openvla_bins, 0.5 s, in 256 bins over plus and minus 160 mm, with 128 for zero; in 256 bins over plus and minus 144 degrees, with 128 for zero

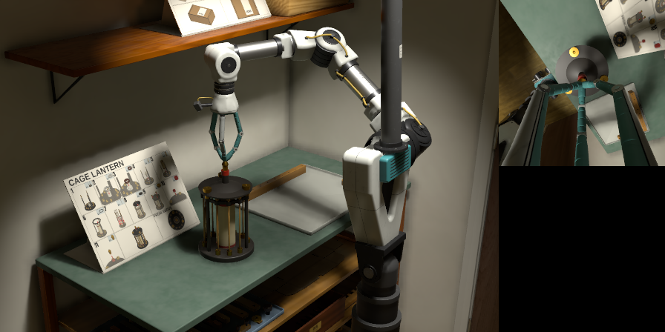R -73 -26 2122, 0 92 38, 15 -38 91, 0, tips 0 -4 199, 4 2 199, -4 2 199. Base. Camera 1108, 0 -92 -38

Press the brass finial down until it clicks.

128 127 128 128 128 128 0 128 124 128 132 131 129 123 131 129 128 128 128
